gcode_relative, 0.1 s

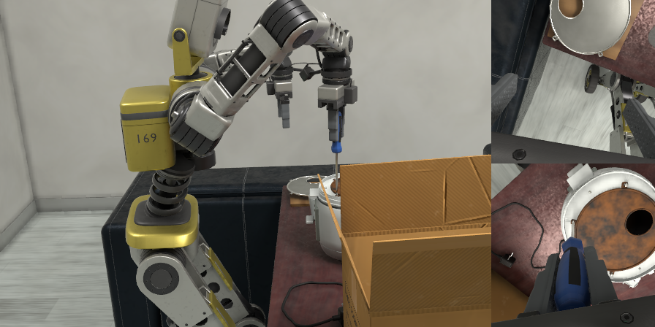R 364 -68 325, -3 -2 -100, 52 85 -3, 24. L 288 390 241, 0 0 -100, 0 -100 0, 110. Base. Camera 97 -1621 817, 3 94 -33, 100 -6 -7

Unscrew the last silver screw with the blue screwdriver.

T1 G91 G1 X0.9 Y0.4 Z-0.6 A-0.3 B-0.4 C-11.5 S0.0
